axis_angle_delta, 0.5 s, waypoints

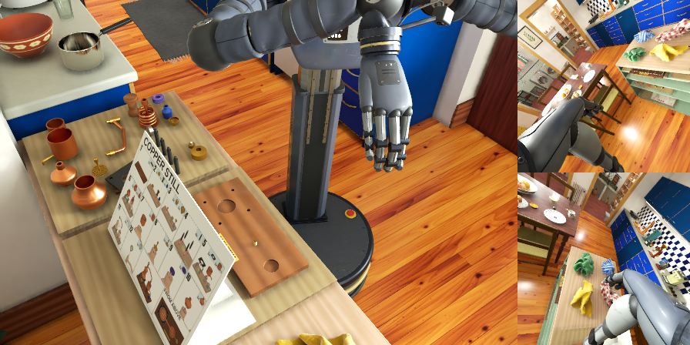R 602 -63 1274, 0 0 -100, 100 0 0, 96, tips 15 -12 123, 21 106 124, 4 106 125, -13 107 122, -28 104 102. L 348 374 1213, 0 0 -100, -100 0 0, 96, tips 15 12 123, 21 -106 124, 4 -106 125, -13 -107 122, -28 -104 102. Base. Camera 1155 -327 1758, -71 7 -70, 10 99 0

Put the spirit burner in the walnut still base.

right position: -0.1 -0.1 0.0; rotation: 0.46 -0.89 -0.03 0.1
left position: -0.1 -0.1 0.0; rotation: 0.40 -0.92 0.06 0.1
base: 0.0 0.0 -17.8
